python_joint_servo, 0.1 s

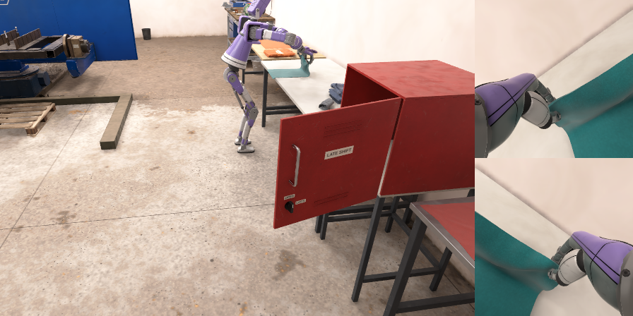R joints 108 38 -107 101 34 -59 86, 594 -116 930, 15 0 -99, 99 -1 15, 0, tips 15 43 122, 21 57 125, 4 55 124, -12 52 122. L joints 103 39 -100 101 33 -62 82, 593 118 930, 15 0 -99, -99 -1 -15, 1, tips 17 -41 123, 21 -58 125, 4 -56 125, -13 -52 122. Torso joints 461. Base. Camera -546 -3238 1742, 12 86 -50, 99 -14 0
right.servo_j([1.891, 0.663, -1.861, 1.756, 0.598, -1.038, 1.498])
right.gripper.move(0.000)
right.move_thumb(0.015, 0.043, 0.122)
right.move_index(0.021, 0.057, 0.125)
right.move_middle(0.004, 0.055, 0.124)
right.move_ring(-0.012, 0.052, 0.122)
left.servo_j([1.804, 0.688, -1.745, 1.764, 0.573, -1.074, 1.429])
left.gripper.move(0.001)
left.move_thumb(0.017, -0.041, 0.123)
left.move_index(0.021, -0.058, 0.125)
left.move_middle(0.004, -0.056, 0.125)
left.move_ring(-0.013, -0.052, 0.122)
torso.move(0.461)
base.move(0.000, 0.000, 0.000)

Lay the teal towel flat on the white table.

right.servo_j([1.845, 0.725, -1.894, 1.931, 0.372, -1.122, 1.659])
right.move_thumb(0.017, 0.057, 0.116)
right.move_index(0.021, 0.044, 0.120)
right.move_middle(0.004, 0.053, 0.123)
left.servo_j([1.758, 0.746, -1.784, 1.937, 0.354, -1.154, 1.584])
left.gripper.move(0.000)
left.move_thumb(0.017, -0.058, 0.116)
left.move_index(0.020, -0.047, 0.121)
left.move_middle(0.004, -0.052, 0.123)
